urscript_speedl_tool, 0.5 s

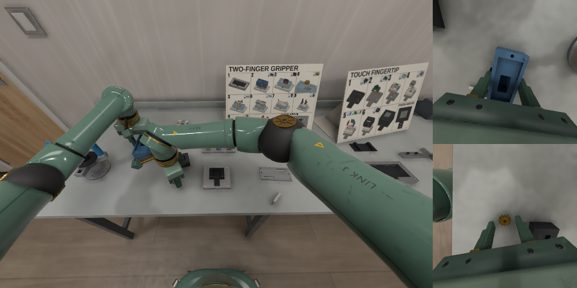R -146 481 261, 0 100 -1, -51 0 86, 44. L -312 464 418, 0 100 -1, -100 0 -8, 56. Base. Head 0 48. Camera 504, 0 75 67, 100 0 0

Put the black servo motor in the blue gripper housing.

speedl(in_tool([0.000, 0.001, 0.016, 0.00, 0.00, 0.00]), a=5) # right
rq_move(153) # right
speedl(in_tool([0.000, 0.000, 0.000, 0.00, 0.00, 0.00]), a=5) # left
rq_move(150) # left
set_base([0.000, 0.000, 0.000])
set_head([0.00, 0.00])
